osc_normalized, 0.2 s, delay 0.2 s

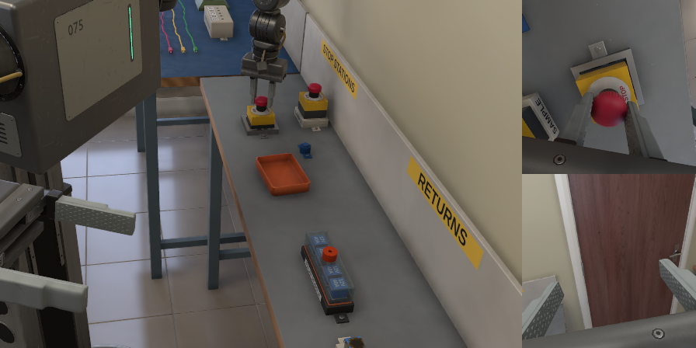R 460 -459 1358, 96 26 -7, 27 -95 17, 110. L 166 617 941, 0 0 -100, -100 -9 0, 36. Camera 729 -783 1724, -30 77 -56, 91 40 6

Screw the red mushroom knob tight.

[0.000, 0.000, 0.000, 0.000, 0.000, 0.000, -1.00, 0.000, 0.000, 0.000, -0.001, 0.001, 0.563, 0.12]
